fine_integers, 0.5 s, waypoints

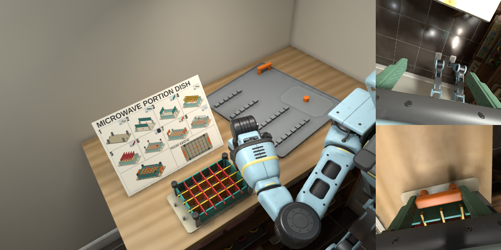R 296 -455 42, 0 0 -100, 11 99 0, 77. L 387 193 247, 0 0 -100, 0 -100 0, 110. Base. Camera 736 -4 905, -35 -62 -70, -80 59 -13
29647,-45542,4226,-1665,-31357,-68,7726,38674,19292,24737,31398,-3,-13,11000,0,0,0

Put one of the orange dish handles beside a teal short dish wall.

29648,-45543,4225,-1661,-31361,-72,9026,38668,19295,24750,31398,-4,-10,11000,7,10,1
